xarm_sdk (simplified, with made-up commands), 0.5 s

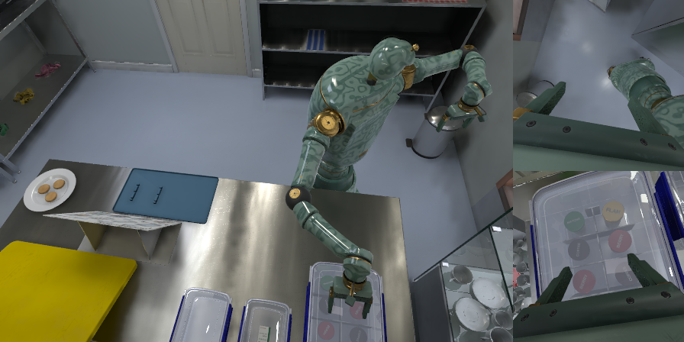R 590 -607 134, 35 -37 -86, -73 -68 0, 98. L 356 299 178, 0 -1 -100, -49 -87 1, 110. Base. Camera 596 -894 1204, -49 30 -82, 61 79 -7
right.set_servo_cartesian([590.4, -607.1, 134.4, -179.9, -30.7, -46.8])
right.set_gripper_position(756)
left.set_servo_cartesian([355.9, 299.4, 178.2, 179.5, -0.1, -29.5])
left.set_gripper_position(850)
base.move(0.0, 0.0, 0.0)

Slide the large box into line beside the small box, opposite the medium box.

right.set_servo_cartesian([596.6, -615.4, 124.1, -179.7, -30.3, -47.2])
right.set_gripper_position(758)
left.set_servo_cartesian([357.2, 297.7, 178.2, 179.5, 0.1, -29.5])
